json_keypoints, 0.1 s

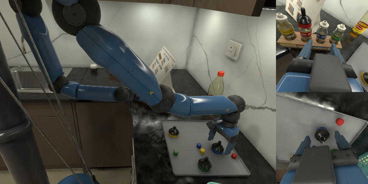R 552 -526 40, 0 0 -100, -31 -95 0, 85. L 538 -72 118, 94 5 -34, 6 -100 1, 64. Base. Camera -138 -650 616, 63 61 -48, 71 -70 5
{"right": {"points": [551.6, -525.6, 160.1, 567.8, -475.8, 40.1, 535.6, -575.5, 40.1]}, "left": {"points": [425.6, -78.6, 159.2, 540.8, -114.4, 118.7, 535.8, -30.3, 118.0]}, "base": [0.0, 0.0, 0.000]}

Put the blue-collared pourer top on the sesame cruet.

{"right": {"points": [551.8, -525.7, 145.7, 568.2, -475.9, 25.7, 535.7, -575.6, 25.7]}, "left": {"points": [425.6, -78.4, 159.1, 540.7, -114.2, 118.7, 535.8, -30.1, 118.0]}}
